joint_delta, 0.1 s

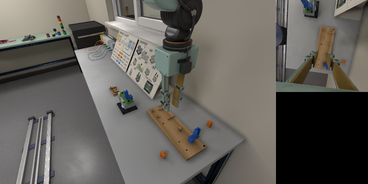R joints 1 57 72 1 52 -93, 989 -21 168, -1 1 -100, 100 1 -1, 37. Torso joints 167. Base. Camera 695 -369 557, 32 75 -58, 89 -44 -8

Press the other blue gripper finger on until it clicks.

R526522454491516485500 B500500500
